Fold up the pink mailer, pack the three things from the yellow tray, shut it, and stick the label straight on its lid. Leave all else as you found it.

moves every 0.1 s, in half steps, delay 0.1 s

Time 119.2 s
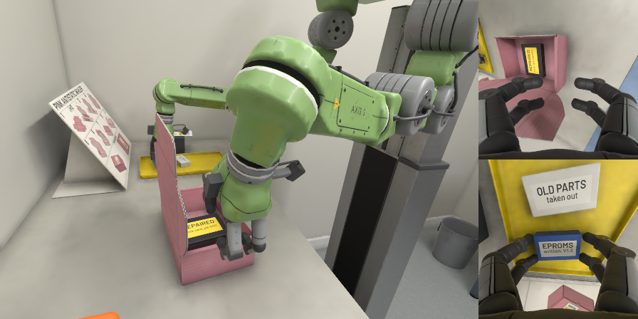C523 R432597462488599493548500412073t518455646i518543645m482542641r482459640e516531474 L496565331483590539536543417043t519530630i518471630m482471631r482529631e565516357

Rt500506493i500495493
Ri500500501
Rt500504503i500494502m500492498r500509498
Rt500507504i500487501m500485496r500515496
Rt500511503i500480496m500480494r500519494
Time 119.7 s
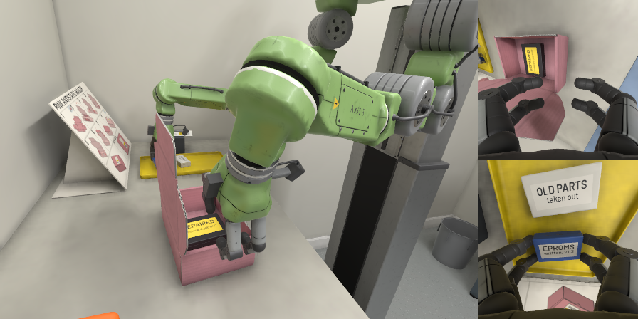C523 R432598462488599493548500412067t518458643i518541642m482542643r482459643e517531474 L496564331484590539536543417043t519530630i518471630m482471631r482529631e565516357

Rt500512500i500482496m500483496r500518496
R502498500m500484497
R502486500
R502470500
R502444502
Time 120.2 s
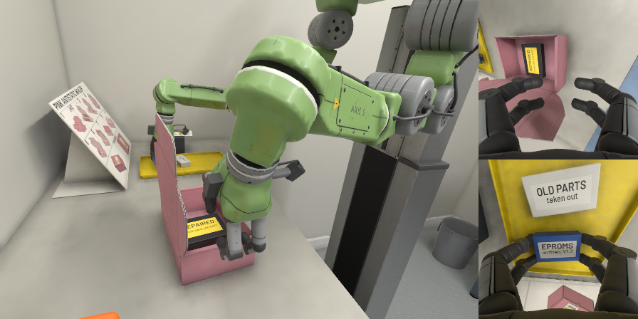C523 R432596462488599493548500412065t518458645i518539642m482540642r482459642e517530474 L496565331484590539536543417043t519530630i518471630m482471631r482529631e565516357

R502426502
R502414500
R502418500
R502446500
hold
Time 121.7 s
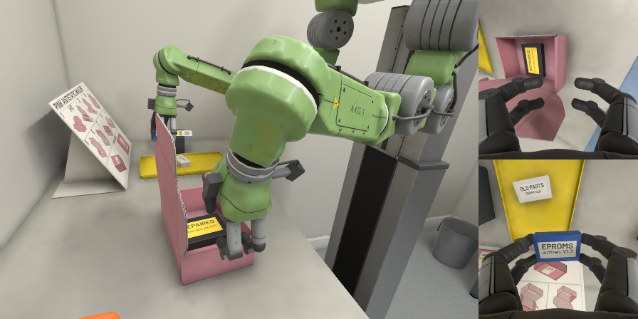C523 R441571444487599494546501411065t518458645i518539642m482540642r482459642e524523466 L496565331484590539536543417043t519530630i518471630m482471631r482529631e565516357

R571492409498504498500
R571494411498506498500
R569498408
R564500406500504500500
R556502401
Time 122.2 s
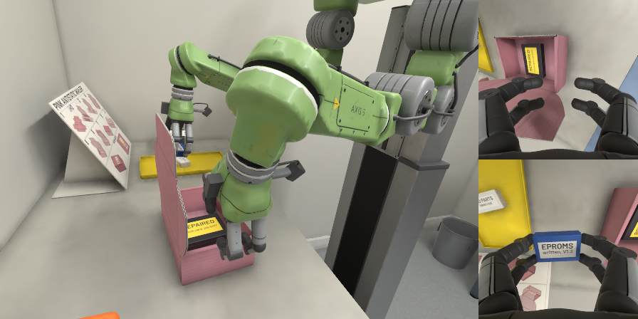C523 R459569419487599494543501410065t518458645i518539642m482540642r482459642e534523458 L496564331484590539536543417043t519530630i518471630m482471631r482529631e565516357

R546504396
R541506393498500498500
R541506393
R541506393
R539508393
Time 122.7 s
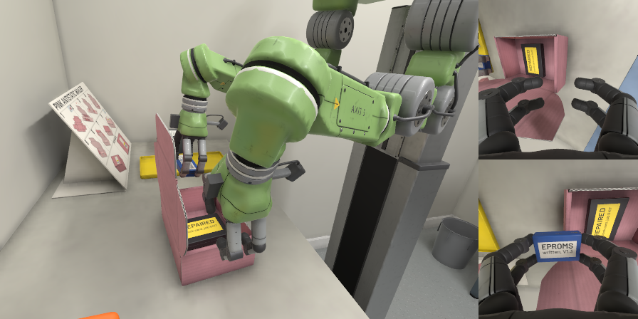C523 R470571392488599495542501409065t518458645i518539642m482540642r482459642e535520445 L496565331484590539536543417043t519530630i518471630m482471631r482529631e565516357

R530518398
R522532404
R511552425
R503566448498502502500
R500570476
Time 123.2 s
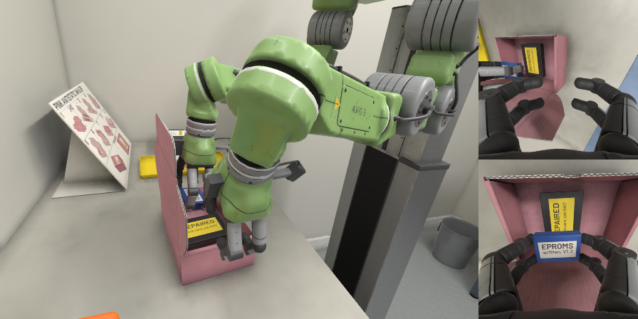C523 R476580367488599495541501409065t518458645i518539642m482540642r482459642e532517430 L496565331483590539536543417043t519530630i518471630m482471631r482529631e565516357

R499560494
R500544504
R499526506
R502512504
hold
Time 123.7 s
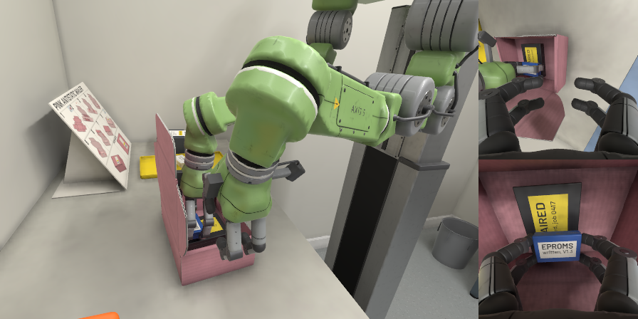C523 R476592365487599495541500409065t518458645i518539642m482540642r482459642e531521429 L496564331483590539536543417043t519530630i518471630m482471631r482529631e565516357

hold
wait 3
R502500504
R501500506
hold
hold
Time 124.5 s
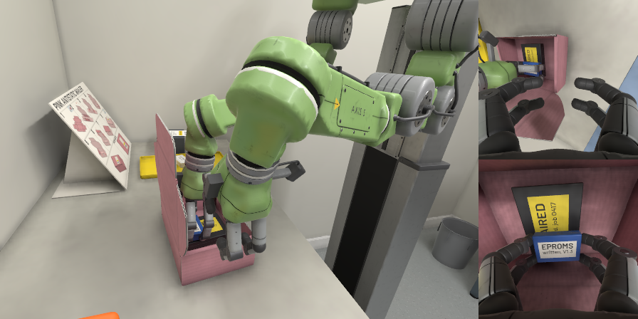C523 R476593365487599495541500409065t518459645i518539642m482540642r482459642e531521429 L496565331483590539536543417043t519530630i518471630m482471631r482529631e565516357

hold
Rt500506500i500491499m500492500r500509499
Rt500499500i500499500m500499500r500500501
Rt500499502i500501502m500501502r500499502
Rt500498502i500501503m500501503r500499503
Rt500498501i500502504m500502504r500499503
Rt500497500i500502503m500502503r500498502e496510498
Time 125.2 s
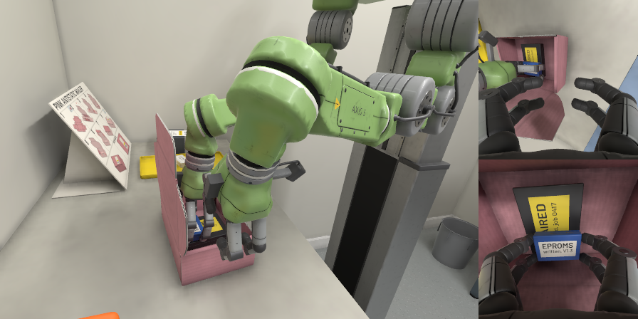C523 R476592365487599495541500409069t518457647i518542645m482543645r482457645e531521429 L496564331483590539536543417043t519530630i518471630m482471631r482529631e565516357

Rt500490500i500509502m500509502r500491501
Rt500486500i500510501m500510501r500491501
Rt500485500
Rt500493500
Ri500502500
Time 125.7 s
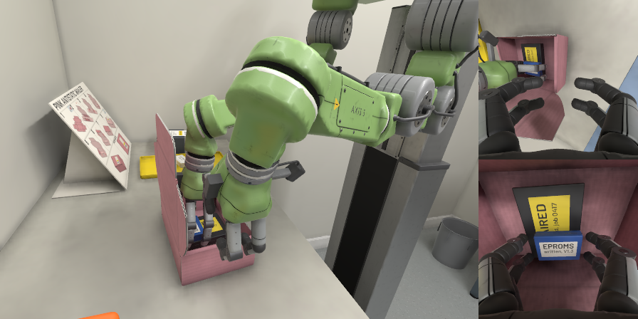C523 R476593365487599495541500409095t518442646i518552647m482553647r482448647e531522429 L496565331483590539536543417043t519530630i518471630m482471631r482529631e565516357

Rt500504500
R502488502t500505500
R502472502
R504458502
R506448505
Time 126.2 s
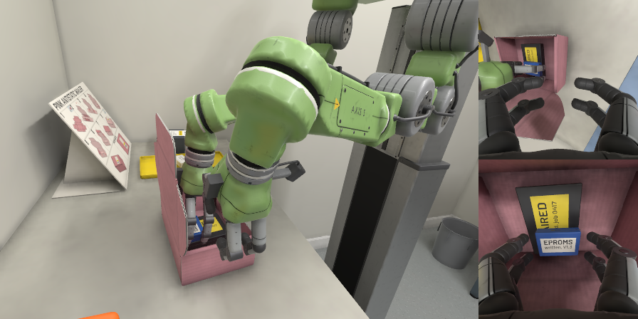C523 R476588365487599494541500409091t518447646i518553647m482553647r482447647e532520430 L496565331483590539536543417043t519530630i518471630m482471631r482529631e565516357

R509440507
R513436507
R512446523
R501462548500498500500
R491474575500496498500
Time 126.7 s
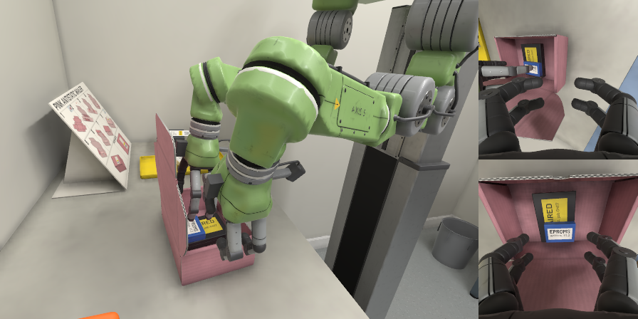C523 R477574370487599494541500409090t518447646i518553647m482553647r482447647e535518434 L496565331483590539536543417043t519530630i518471630m482471631r482529631e565516357

R481478595
R472480604
R463486609502498500500
R457490608502496500500
R453494608
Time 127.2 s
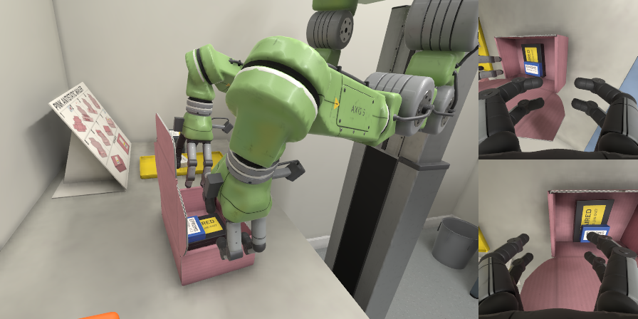C523 R469570396487599493544500410090t518447646i518553647m482553647r482447647e536521449 L496564331483590539536543417043t519530630i518471630m482471631r482529631e565516357

R451494606500498500500
R451496606500496500500
R455496608502496500500
R459498608502494500500
R465500609502492500500
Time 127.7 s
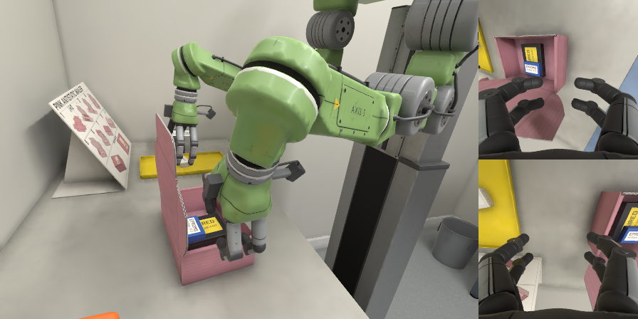C523 R457569423488599493547500412090t518447646i518553647m482553647r482447647e533523461 L496565331483590539536543417043t519530630i518471630m482471631r482529631e565516356

R473504612500492500500
R479508614500492500500
R481510615502490500500
R487518611502490500500
R493526608502492502500
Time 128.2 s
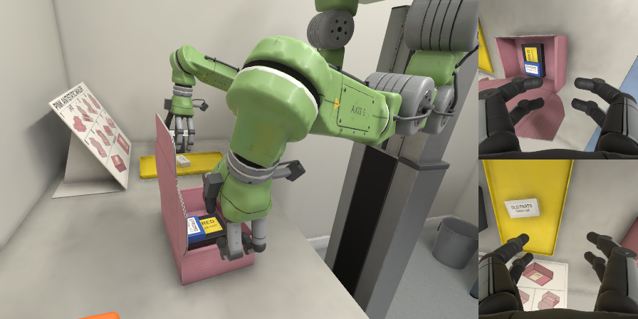C523 R451572452489599492555499416090t518447646i518553647m482553647r482447647e532526472 L496564331483590539536543417043t519530630i518471630m482471631r482529631e565516357

R498530598500494502500
R502530583
R502522557502498500500
R503510526
hold
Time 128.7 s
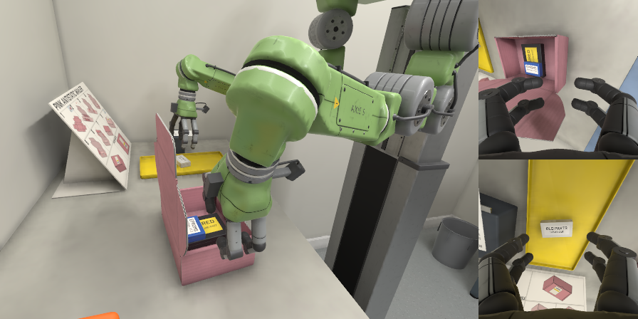C523 R450578471489599492558500418090t518447646i518553647m482553647r482447647e534529478 L496564331483590539536543417043t519530630i518471630m482471631r482529631e565516357

hold
hold
hold
hold
R502500498
hold
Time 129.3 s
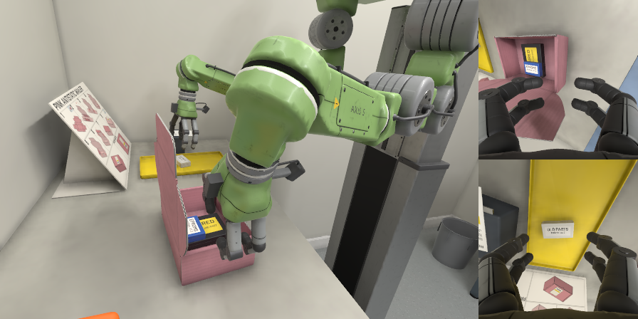C523 R450578470489599492558500418090t518447646i518553647m482553647r482447647e534529478 L496564331483590539536543417043t519530630i518471630m482471631r482529631e565516357

hold
hold
R500528500i500501500r500499500
R498558498
R498570498500498500500
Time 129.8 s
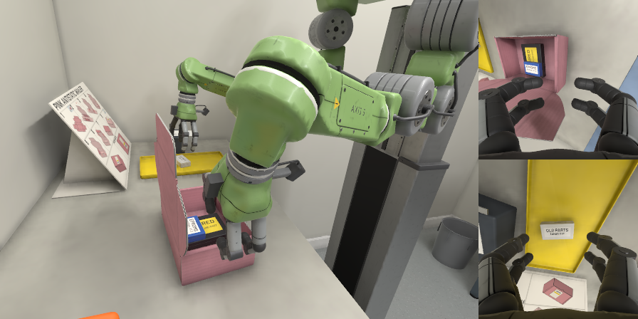C523 R450585470489599492558500418091t518447646i518553647m482553647r482447647e534532477 L496564331483590539536543417043t519530630i518471630m482471631r482529631e565516357

R498562498t500499500
R502552500
R504540500
R502522502
hold
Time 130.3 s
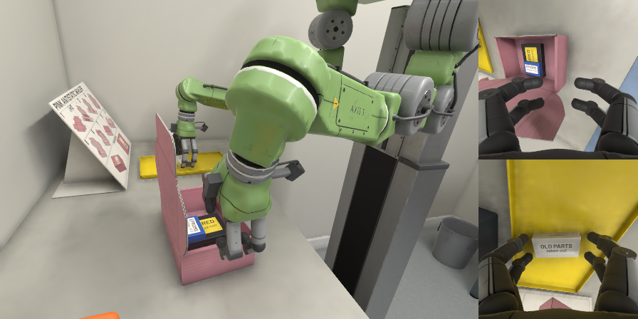C523 R450597469489599492558500419092t518446646i518554647m482553647r482447647e534536477 L496564331483590539536543417043t519530630i518471630m482471631r482529631e565516357

hold
R502500500
Rt500503500i500497500m500498500r500502500
Rt500506500i500495500m500496500r500504500
Ri500495500
Ri500494500m500495500r500504500
Ri500494500m500495500r500504500
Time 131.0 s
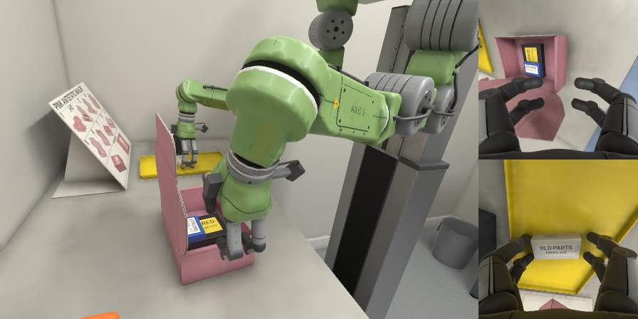C523 R450597469489599492558500419085t518451646i518552646m482550647r482450647e534536477 L496565331483590539536543417043t519530630i518471630m482471631r482529631e565516357

Rt500501500i500494500m500495500r500504500
Rt500502500i500494500m500495499r500504500
Rt500503500i500494498m500495496r500505498
Rt500503500i500494497m500495495r500505497
Rt500503500i500493494m500499500r500499500
